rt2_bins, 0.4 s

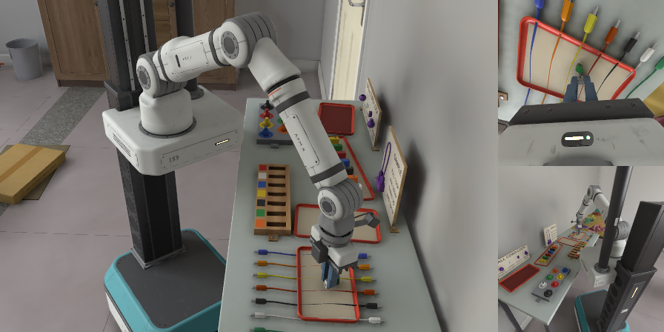R 691 63 29, -1 -1 -100, 99 -16 -1, 12. Base. Camera 1222 -523 846, -68 47 -56, 57 82 0

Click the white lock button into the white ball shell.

0 119 133 158 128 128 124 255 128 128 128
